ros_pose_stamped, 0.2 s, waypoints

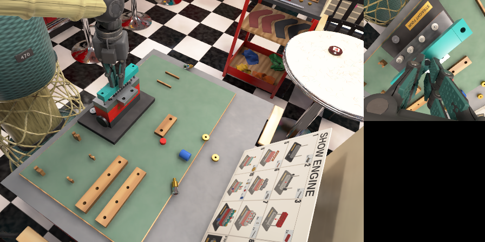R 553 77 206, 1 0 -100, 82 57 1, 11. Base. Camera 970 -283 724, -27 54 -80, 82 56 10
pose: {position: {x: 0.5527, y: 0.0772, z: 0.2060}, orientation: {x: 0.466, y: 0.885, z: 0.002, w: 0.002}}
gripper: {position: 0.0112}
base: {forward: 0.0000, left: 0.0000, turn_left: 0.000}

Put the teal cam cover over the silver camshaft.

pose: {position: {x: 0.5529, y: 0.0776, z: 0.1999}, orientation: {x: 0.466, y: 0.885, z: 0.003, w: 0.002}}
gripper: {position: 0.0000}
base: {forward: 0.0000, left: 0.0001, turn_left: 0.000}
